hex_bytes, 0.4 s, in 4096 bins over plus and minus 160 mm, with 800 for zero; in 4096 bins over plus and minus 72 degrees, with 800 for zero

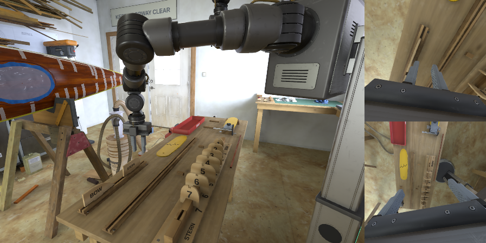R 193 -146 1012, 0 100 0, 100 0 -5, 110. L -187 331 712, 1 100 0, 98 -1 -21, 32. Base. Camera 455, 0 28 96, 100 0 0

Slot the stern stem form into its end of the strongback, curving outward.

8008008008008008000007B5683B0B7FE7FB8E5B67800800800
